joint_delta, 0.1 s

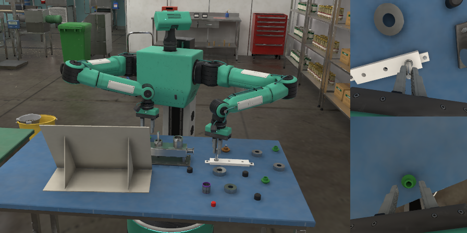R joints 96 16 -108 134 -98 75 -62, 310 -17 894, 0 0 -100, 0 -100 0, 42. L joints 90 79 -101 126 83 -81 37, 430 388 900, 0 0 -100, -17 -99 0, 11. Torso joints 611. Base. Camera 1953 748 1634, -88 -33 -34, -36 93 2

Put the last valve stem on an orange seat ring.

L506502506502507491499489 B500500500
